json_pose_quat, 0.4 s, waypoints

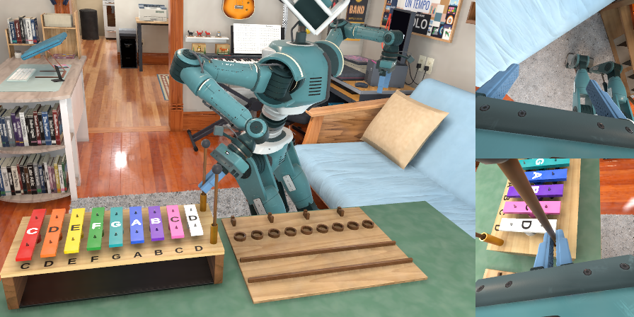R 61 -643 178, -37 -64 -67, -87 50 0, 6. L 282 387 294, 0 0 -100, 0 -100 0, 110. Base. Camera 605 -1454 704, -44 80 -41, 86 51 6
{"right": {"position": [0.061, -0.643, 0.178], "rotation": [0.352, 0.459, -0.791, 0.202], "gripper": 0.006}, "left": {"position": [0.282, 0.387, 0.294], "rotation": [0.000, 1.000, 0.000, 0.000], "gripper": 0.110}, "base": [0.000, 0.000, 0.000]}

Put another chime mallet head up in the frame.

{"right": {"position": [0.063, -0.640, 0.181], "rotation": [0.351, 0.457, -0.792, 0.200], "gripper": 0.051}}
